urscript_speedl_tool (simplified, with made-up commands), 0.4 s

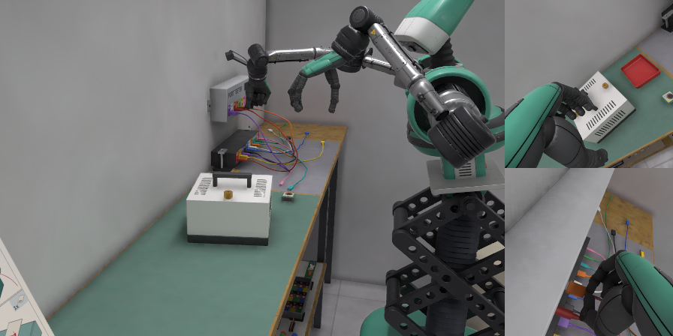R -10 356 1772, -25 97 -4, 31 12 94, 0, tips 17 38 106, 19 52 108, 7 45 63, -10 43 56, -22 41 51. L 152 231 1211, 0 100 0, 97 0 -26, 61, tips 15 -9 125, 21 -85 126, 4 -85 125, -12 -86 122, -27 -87 110. Base. Camera 538, 0 30 95, 100 -1 0

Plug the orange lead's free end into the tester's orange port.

right: speedl(in_tool([0.019, -0.004, 0.004, 0.29, 0.02, 0.10]), a=5)
right: rq_move(255)
right: set_thumb([0.003, 0.012, -0.011])
right: set_index([0.003, -0.011, -0.010])
right: set_middle([0.000, 0.000, 0.000])
right: set_ring([0.000, 0.000, 0.000])
right: set_little([0.000, 0.000, 0.000])
left: speedl(in_tool([0.000, 0.000, 0.000, 0.00, 0.00, 0.00]), a=5)
left: rq_move(94)
left: set_thumb([0.000, 0.000, 0.000])
left: set_index([0.000, 0.000, 0.000])
left: set_middle([0.000, 0.000, 0.000])
left: set_ring([0.000, 0.000, 0.000])
left: set_little([0.000, 0.000, 0.000])
set_base([0.000, 0.000, 0.000])
